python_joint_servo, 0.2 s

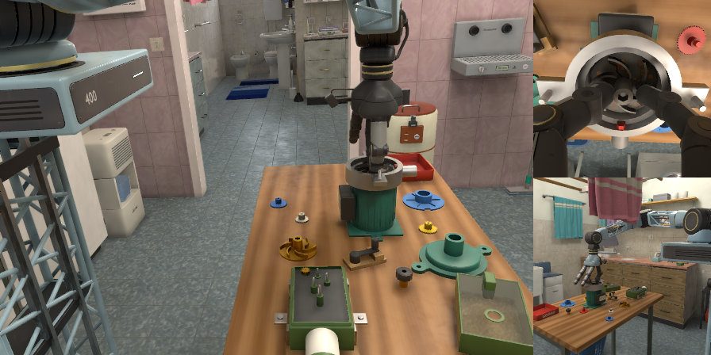R joints 32 81 73 111 -87 71 -12, 642 184 155, 0 0 -100, 2 100 0, 21, tips 0 -20 176, 30 123 158, 0 25 179, -30 125 157. Torso joints 678. Base. Camera 486 -658 488, -8 92 -39, 100 6 -7
arm.servo_j([0.563, 1.417, 1.269, 1.934, -1.526, 1.239, -0.213])
arm.gripper.move(0.021)
arm.move_thumb(0.000, -0.020, 0.176)
arm.move_index(0.030, 0.123, 0.158)
arm.move_middle(0.000, 0.025, 0.179)
arm.move_ring(-0.030, 0.125, 0.157)
torso.move(0.678)
base.move(0.000, 0.000, 0.000)

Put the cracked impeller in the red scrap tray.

arm.servo_j([0.563, 1.415, 1.270, 1.934, -1.525, 1.240, -0.214])
arm.gripper.move(0.000)
arm.move_thumb(0.000, 0.000, 0.166)
arm.move_index(0.030, 0.118, 0.162)
arm.move_middle(0.000, -0.009, 0.164)
arm.move_ring(-0.030, 0.118, 0.163)
